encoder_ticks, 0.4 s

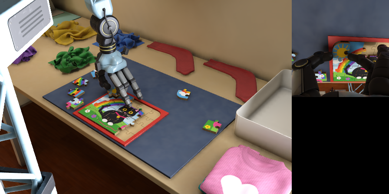R joints -1 76 -8 99 49 9 72, 633 -70 797, -2 -2 -100, -52 -85 3, 41, tips 0 -33 158, 30 114 166, 0 31 160, -30 114 166. Torso joints 809. Camera -423 -435 1520, 81 18 -56, 19 -98 -4
2038,2918,1955,3171,2601,2149,2868,41,0,-33,158,30,114,166,0,31,160,-30,114,166,809

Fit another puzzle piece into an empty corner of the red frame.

2053,2922,1971,3170,2601,2132,2858,26,0,-31,158,30,113,166,0,29,160,-30,113,166,809
